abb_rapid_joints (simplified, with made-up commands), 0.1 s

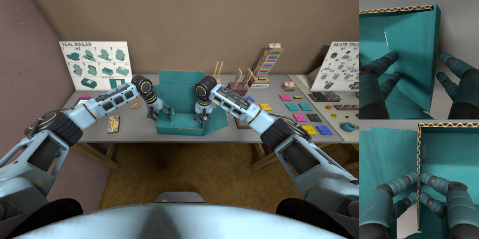R joints 57 23 -63 83 55 -101 -38, 510 -124 874, -1 -9 -100, 4 100 -9, 0, tips 18 -7 131, 19 8 129, -19 6 128, -19 -8 129. L joints 64 31 -72 81 80 -78 -51, 523 93 878, -2 -28 -96, 10 95 -28, 61, tips 19 37 131, 19 -40 131, -19 -38 131, -19 38 131. Torso joints 717. Base. Head 0 54. Camera 126 1 1407, 58 0 -81, 0 -100 0
T_ROB_R: MoveAbsJ [56.6,23.4,-62.8,82.6,55.0,-101.0,-38.0], v10, fine, tool0;
T_ROB_R: g_MoveTo 0.0;
T_ROB_R: Set_thumb [18.4,-6.6,130.6];
T_ROB_R: Set_index [18.6,7.6,129.0];
T_ROB_R: Set_middle [-18.6,6.0,128.0];
T_ROB_R: Set_ring [-18.6,-8.1,129.0];
T_ROB_L: MoveAbsJ [63.8,31.4,-72.4,81.1,79.7,-78.5,-50.9], v10, fine, tool0;
T_ROB_L: g_MoveTo 60.9;
T_ROB_L: Set_thumb [18.7,37.4,131.4];
T_ROB_L: Set_index [18.6,-39.6,131.3];
T_ROB_L: Set_middle [-18.6,-38.5,130.9];
T_ROB_L: Set_ring [-18.6,37.9,131.0];
Set_torso [717.2];
Set_base [0.0,0.0,0.0];
Set_head [0.0,54.4];

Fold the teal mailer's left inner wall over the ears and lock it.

T_ROB_R: MoveAbsJ [56.4,23.4,-63.0,82.3,54.9,-100.6,-38.1], v20, fine, tool0;
T_ROB_R: Set_thumb [18.6,0.2,127.9];
T_ROB_R: Set_index [18.6,-1.8,125.1];
T_ROB_R: Set_middle [-18.6,-3.0,124.4];
T_ROB_R: Set_ring [-18.6,1.7,125.2];
T_ROB_L: MoveAbsJ [63.9,31.2,-72.6,80.8,79.5,-78.7,-50.8], v20, fine, tool0;
T_ROB_L: g_MoveTo 59.0;
T_ROB_L: Set_thumb [18.7,35.0,131.4];
T_ROB_L: Set_index [18.6,-38.4,131.4];
T_ROB_L: Set_middle [-18.6,-38.0,130.9];
T_ROB_L: Set_ring [-18.6,35.6,131.1];
Set_base [-0.1,0.1,0.0];
